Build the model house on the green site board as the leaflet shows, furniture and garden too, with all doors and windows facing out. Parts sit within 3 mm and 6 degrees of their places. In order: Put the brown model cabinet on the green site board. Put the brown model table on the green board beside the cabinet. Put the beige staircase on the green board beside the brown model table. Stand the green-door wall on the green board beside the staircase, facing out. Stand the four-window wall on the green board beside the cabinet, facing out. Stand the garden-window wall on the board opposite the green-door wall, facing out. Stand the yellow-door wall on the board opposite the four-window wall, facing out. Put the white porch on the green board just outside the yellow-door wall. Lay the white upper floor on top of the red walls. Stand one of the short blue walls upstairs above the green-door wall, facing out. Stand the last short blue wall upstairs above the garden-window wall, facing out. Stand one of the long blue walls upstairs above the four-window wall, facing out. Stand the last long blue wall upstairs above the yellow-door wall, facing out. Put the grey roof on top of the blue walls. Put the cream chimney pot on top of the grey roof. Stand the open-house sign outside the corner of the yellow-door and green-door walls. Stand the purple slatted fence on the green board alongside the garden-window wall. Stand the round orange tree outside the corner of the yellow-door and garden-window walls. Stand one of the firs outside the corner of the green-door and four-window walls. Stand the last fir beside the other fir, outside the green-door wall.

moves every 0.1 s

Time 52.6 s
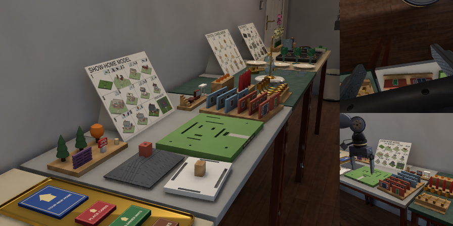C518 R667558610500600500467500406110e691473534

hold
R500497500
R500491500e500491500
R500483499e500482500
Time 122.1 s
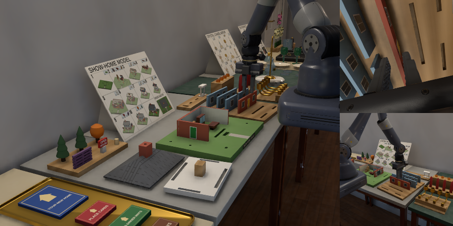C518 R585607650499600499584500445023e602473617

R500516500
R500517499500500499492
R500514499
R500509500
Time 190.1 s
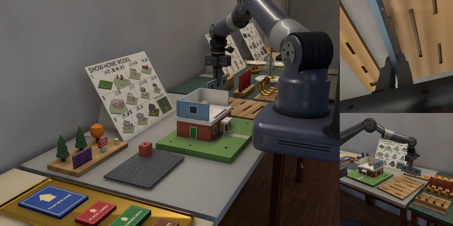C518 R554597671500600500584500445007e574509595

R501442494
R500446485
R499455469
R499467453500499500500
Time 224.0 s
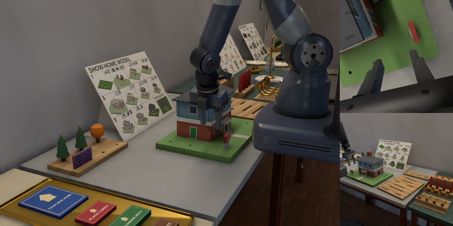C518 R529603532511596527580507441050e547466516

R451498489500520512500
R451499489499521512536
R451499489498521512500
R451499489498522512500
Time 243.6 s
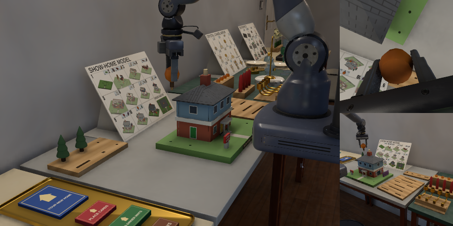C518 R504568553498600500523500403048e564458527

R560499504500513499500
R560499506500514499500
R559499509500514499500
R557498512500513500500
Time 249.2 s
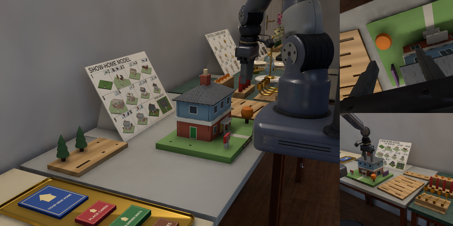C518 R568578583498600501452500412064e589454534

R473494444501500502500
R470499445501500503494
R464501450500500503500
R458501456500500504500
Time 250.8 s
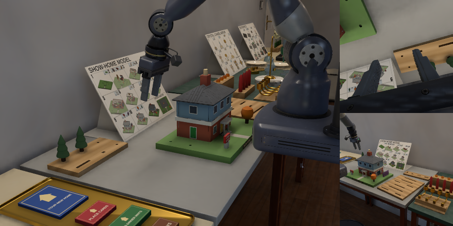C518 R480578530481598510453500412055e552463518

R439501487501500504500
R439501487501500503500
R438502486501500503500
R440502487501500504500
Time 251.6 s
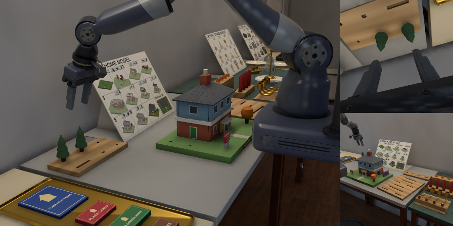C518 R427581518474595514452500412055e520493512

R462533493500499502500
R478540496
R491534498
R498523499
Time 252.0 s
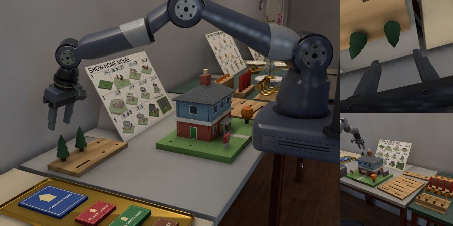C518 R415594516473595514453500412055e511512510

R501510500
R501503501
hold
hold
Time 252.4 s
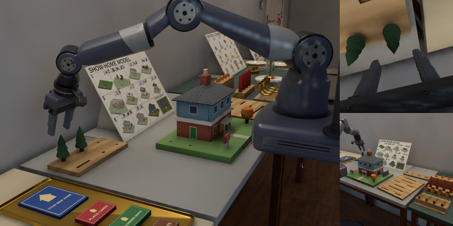C518 R415599516472595514453500412055e510513510

hold
hold
R502498501
R503498501
hold
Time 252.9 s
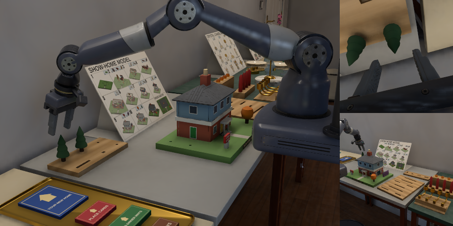C518 R415599516472595514453500412055e510513511

hold
hold
R501508500
R501518500
R502531500
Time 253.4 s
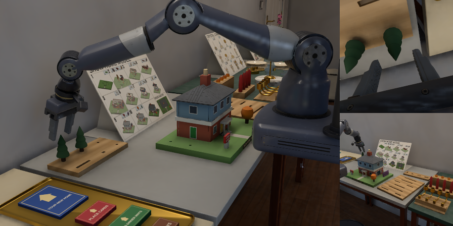C518 R415603516472595514453500412055e510515510

R501538500
R501535501
R501528501500500501492
R502519501
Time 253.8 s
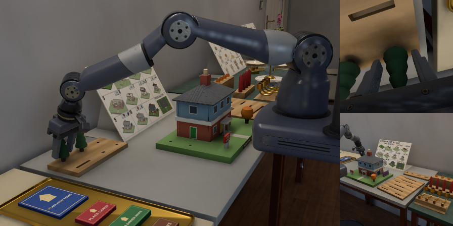C518 R415619516472595514453500412047e507525510

R501511500
R501505500
hold
hold
R501498500500500500460
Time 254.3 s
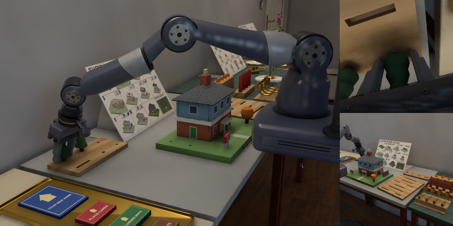C518 R415621516472595514453500412047e507527510

R501498500500500500460
R502499501500500500460
R502499501500500500460
hold
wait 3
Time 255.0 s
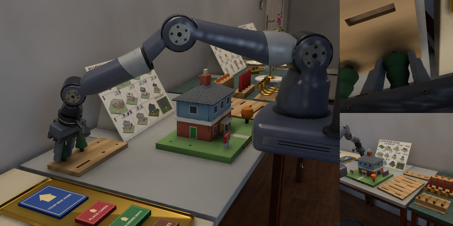C518 R415621516472595514453500412039e507527510

R501494501
R502488501
R507481502500501500500
R514476505500503500500
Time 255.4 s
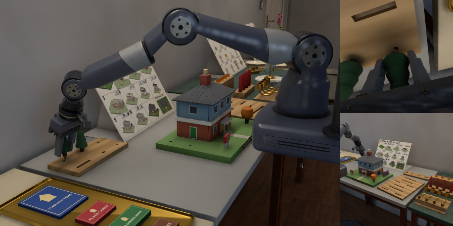C518 R417616517472595515452500412039e508522510

R528477512499507499500
R543482518498513499500
R549488521498518498500
R549492521498521497500
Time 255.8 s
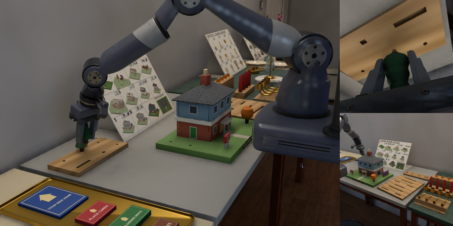C518 R434609524477596518434499424039e514503513

R547496520499522498500
R548497521499523498500
R549496521499523498500
R549496521500523499500
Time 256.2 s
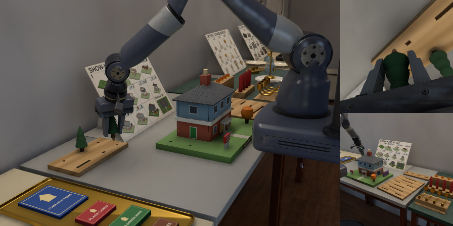C518 R455608533486596523413499451039e521492516

R549496521501523499500
R549496521501523499500
R548496520501522499500
R548497521502522500500
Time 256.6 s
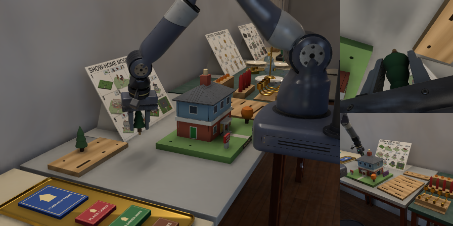C518 R473607540494596527402500479039e527483520

R549499521503522500500
R549501520503520500500
R544508518502514500500
R536515515501509500500
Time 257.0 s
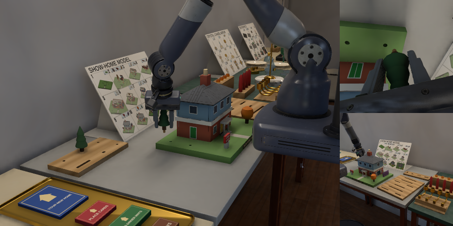C518 R496609550503595531400500509039e532478524

R522518509
R508516503
R502510500
hold
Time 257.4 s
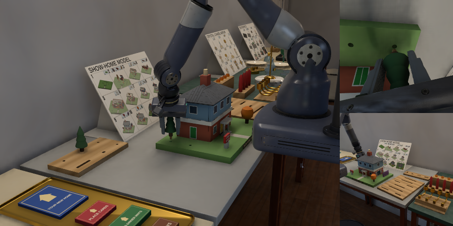C518 R499615551504595531401500511039e530482526

hold
hold
R501501501
R501503501
R501505501
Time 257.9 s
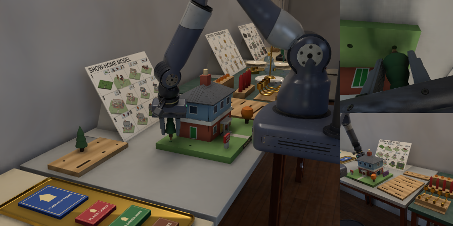C518 R499616551503595531401500511039e529482527

R501505500
R501505500500501501500
R501504500
R501505500
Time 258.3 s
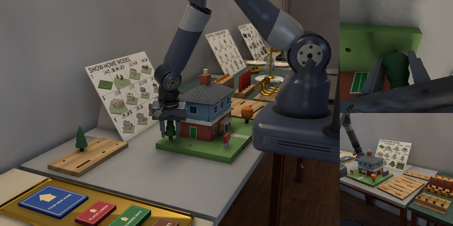C518 R499618551503595531401499512039e528484527

R502505500
R502504500
R502502500
hold
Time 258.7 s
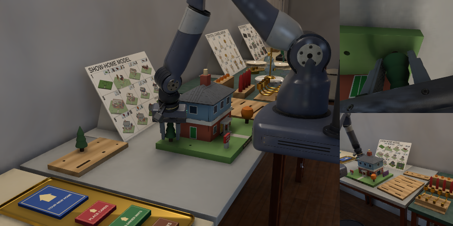C518 R499620551503595532401499512039e527485527

hold
R501500500500500499514
R501500500500500499512
hold
hold
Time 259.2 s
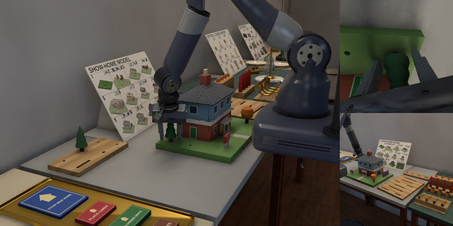C518 R499620551504595532401500512051e526486527

hold
R501493501
R501485501
R501470500
R501456500
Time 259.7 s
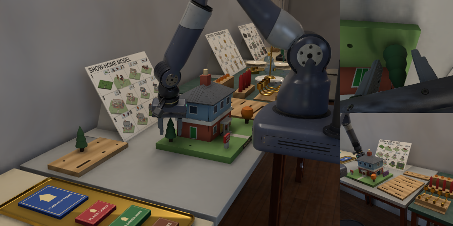C518 R499613551504595531401500512051e531480526

R499453500
R497458499
R484468496500498500500
R466476493500496500503
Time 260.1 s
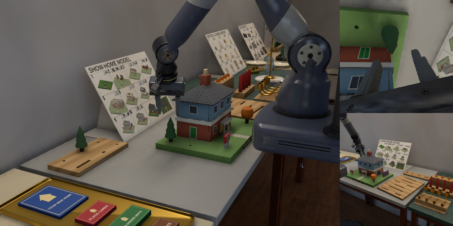C518 R496595550503595531401499510051e541470523

R452485490500493500500
R445493488500491500500
R444497488500490500500
R443498488500489500500
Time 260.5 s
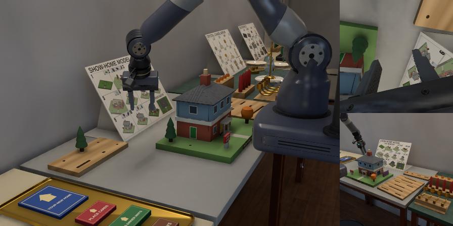C518 R473591545499595531400500498054e534477520

R443499488500489501500
R442499487500489501500
R442500487500489501500
R443501487500490501500
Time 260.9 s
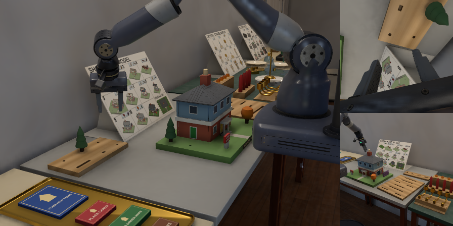C518 R448591540494595530402500481054e522490518

R446506489500491501500
R452513490500493501500
R467517493
R484517497501499501500
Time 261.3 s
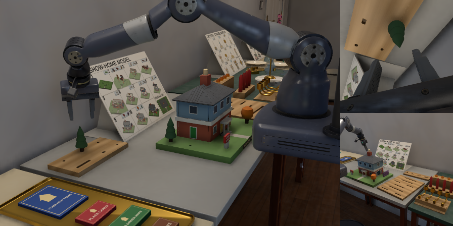C518 R427596536491595530404500472054e511510516

R496510500
hold
R501499501
hold
hold
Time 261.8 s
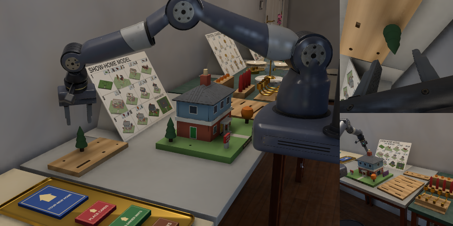C518 R426599535491595530404500471054e510513516

R501505501
R501514501
R502527501
R501537501
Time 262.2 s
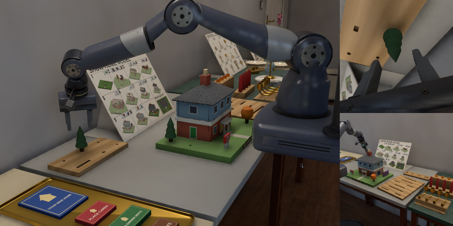C518 R426605536491595530404500471054e509517516

R501537501
R501530500500500500493
R502521500
R501513500
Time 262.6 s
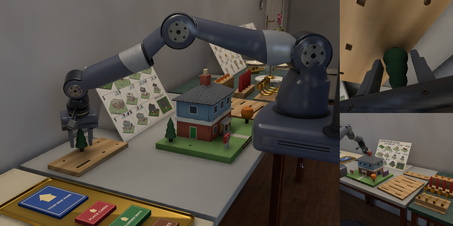C518 R426618536491595531404500472047e507526516

R501506500
R501502500
hold
R501499501500500500460
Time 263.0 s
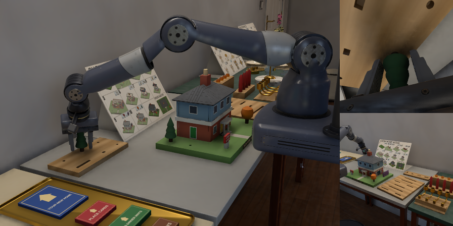C518 R426621536491595531404500472047e507528516

R501499501500500500460
R501499500500500500460
R501499500500500500490
R501499500500500501490
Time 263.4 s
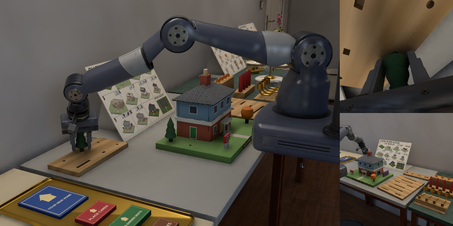C518 R426621536491595531404501472039e506528516

R501499500500500501490
hold
hold
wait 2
R501494501
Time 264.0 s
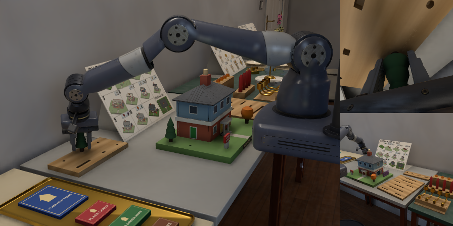C518 R426621536491595531404500472038e507528516

R502488501
R507480501
R515474501499501500500
R531473503499505500500
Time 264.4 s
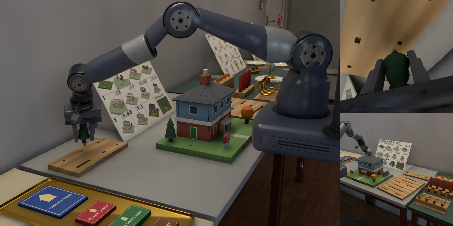C518 R428614536491595530404499472038e509518516

R547477504499508499500
R556481504499512499500
R557486505499515499500
R557489505499516499500
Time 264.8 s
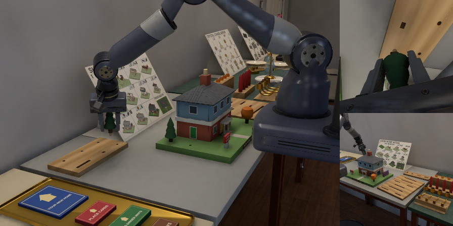C518 R453606538497595530400499491038e518496517

R557490505499516499500
R557490506499516499500
R558490506500516500500
R558490505501516500500
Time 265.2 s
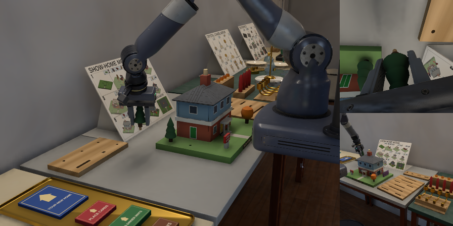C518 R478602539504595530401499515038e528482518

R557491505501516499500
R556492505500516499500
R557494505501516499500
R555502505501514499500
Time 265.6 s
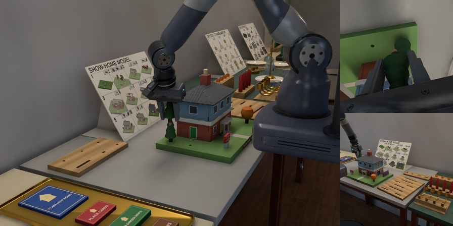C518 R502599541511595529407499538038e538472519

R550512504501512499500
R537526504501509499500
R523535502500505499500
R510531501500502500500
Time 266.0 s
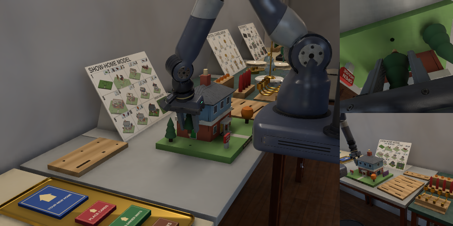C518 R516611542516595528412500548038e536475521

R504522500
R501510500
R500503500
hold
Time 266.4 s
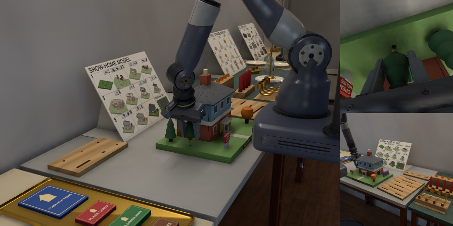C518 R516615542515595529412499548038e531479522

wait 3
R501500500
R501503500
R501505501
R501505501
